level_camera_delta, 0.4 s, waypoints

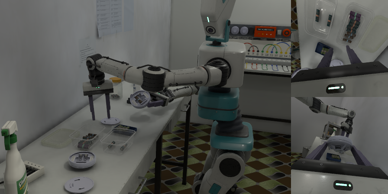R -14 525 1603, -58 -15 -80, -78 -17 60, 102. L -193 548 1438, 6 99 12, -98 8 -17, 57. Base. Camera 648, 0 30 95, 100 -2 0

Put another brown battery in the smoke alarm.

R500499500500500500490 L460519469484555510500 B500500500
